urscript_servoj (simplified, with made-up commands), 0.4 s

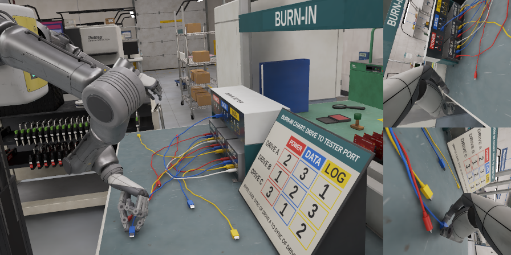R joints 60 41 -130 123 23 -105 129, 381 -295 18, -15 -57 -81, 97 -26 0, 2, tips 16 36 135, 22 62 135, 7 48 71, -11 45 63. L joints -18 88 -19 113 16 -20 22, 509 589 205, 34 46 -82, -80 59 0, 15, tips 15 -29 134, 17 -72 135, 7 -47 80, -11 -43 71. Torso joints 906. Base. Camera 458 -1121 523, 13 95 -28, 99 -15 -7
right: servoj([1.0444, 0.7076, -2.2768, 2.1483, 0.3936, -1.8361, 2.2558])
right: rq_move(249)
right: set_thumb([0.016, 0.036, 0.135])
right: set_index([0.022, 0.062, 0.135])
right: set_middle([0.007, 0.048, 0.071])
right: set_ring([-0.011, 0.045, 0.063])
left: servoj([-0.3064, 1.5321, -0.3250, 1.9662, 0.2825, -0.3560, 0.3774])
left: rq_move(219)
left: set_thumb([0.015, -0.029, 0.134])
left: set_index([0.017, -0.072, 0.135])
left: set_middle([0.007, -0.047, 0.080])
left: set_ring([-0.011, -0.043, 0.071])
set_torso([0.906])
set_base([0.000, 0.000, 0.0000])

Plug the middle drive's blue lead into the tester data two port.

right: servoj([1.0410, 0.7081, -2.2808, 2.1393, 0.3920, -1.8229, 2.2509])
right: rq_move(255)
right: set_thumb([0.017, 0.061, 0.125])
right: set_index([0.022, 0.039, 0.125])
right: set_middle([0.007, 0.048, 0.068])
right: set_ring([-0.011, 0.046, 0.060])
left: servoj([-0.3074, 1.5340, -0.3236, 1.9683, 0.2828, -0.3574, 0.3784])
left: rq_move(218)
left: set_index([0.016, -0.073, 0.135])
left: set_ring([-0.011, -0.043, 0.070])
set_base([0.000, 0.000, -0.0004])
